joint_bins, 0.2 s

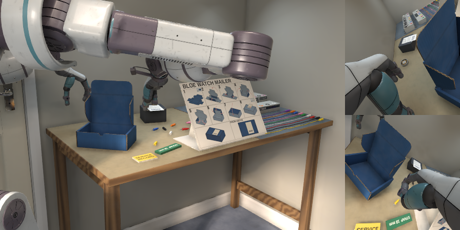R joints 68 75 -70 127 54 -52 35, 558 -281 174, -1 0 -100, 91 40 -1, 0, tips 44 96 117, 40 136 150, 7 50 80. L joints 59 41 -49 108 46 -73 26, 707 129 164, -1 0 -100, -91 42 1, 87, tips 22 -4 153, 30 -113 155, 6 -111 154. Torso joints 540. Base. Camera -807 -721 557, 93 24 -26, 25 -97 1

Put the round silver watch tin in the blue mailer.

128 128 128 128 128 128 128 0 128 128 128 128 128 128 128 128 128 132 115 127 117 110 117 149 175 128 125 128 128 129 128 128 128 128 128 128 128 128
